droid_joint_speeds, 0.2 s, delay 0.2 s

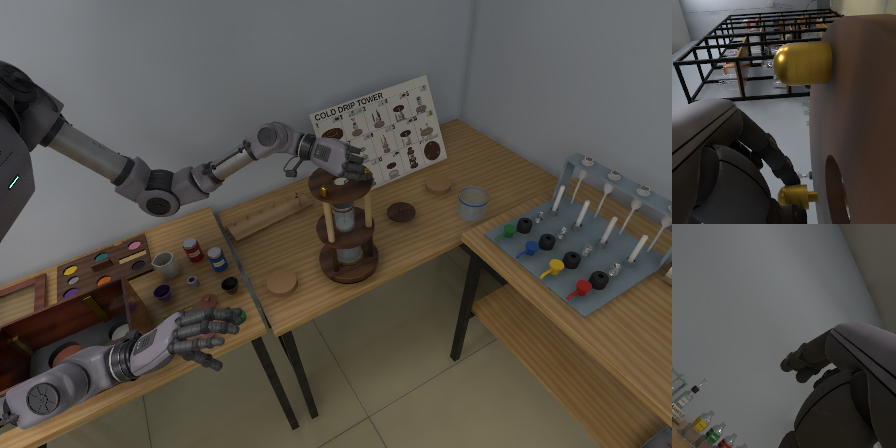R joints -35 12 138 146 8 -149, 399 -185 339, 87 -8 -49, 50 20 84, 96, tips 15 -12 123, 26 105 124, 5 106 125, -16 106 122, -40 102 103. L joints 27 4 88 41 -49 -94, 720 221 339, 85 13 -51, -29 93 -24, 5, tips 15 -32 124, 21 -58 125, 5 -46 62, -12 -44 56, -28 -40 51. Torso joints 548. Base. Camera 593 -565 925, 4 73 -69, 99 -14 -10

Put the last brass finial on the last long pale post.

[0.00, 0.00, 0.00, 0.00, 0.00, 0.00, 0.00, 0.000, 0.000, 0.000, 0.000, 0.000, 0.000, 0.000, 0.000, 0.000, 0.000, 0.000, 0.000, 0.000, 0.000, 0.000, 0.00, 0.00, 0.00, 0.00, 0.00, 0.00, 0.93, -0.003, 0.023, 0.005, 0.003, -0.028, 0.008, 0.000, 0.000, 0.000, 0.000, 0.000, 0.000, 0.000, 0.000, 0.000, 0.000, 0.000, 0.000, 0.00]
